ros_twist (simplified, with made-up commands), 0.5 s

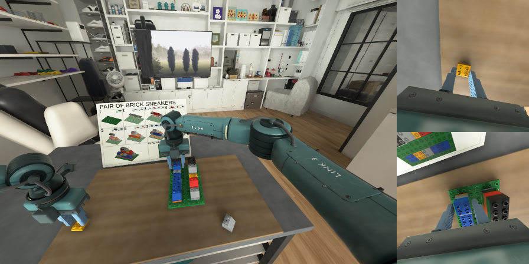R 547 13 55, 0 0 -100, -2 -100 0, 42. L 379 312 38, 0 0 -100, -12 -99 0, 30. Base. Camera 119 -14 462, 85 -13 -50, -15 -99 0

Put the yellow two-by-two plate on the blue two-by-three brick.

right_twist: {linear: {x: 0.001, y: 0.000, z: 0.004}, angular: {x: 0.00, y: 0.00, z: 0.00}}
right_gripper: {position: 0.045}
left_twist: {linear: {x: 0.001, y: -0.001, z: -0.019}, angular: {x: 0.00, y: 0.00, z: 0.00}}
left_gripper: {position: 0.000}
cmd_vel: {linear: {x: 0.000, y: 0.000}, angular: {z: 0.000}}
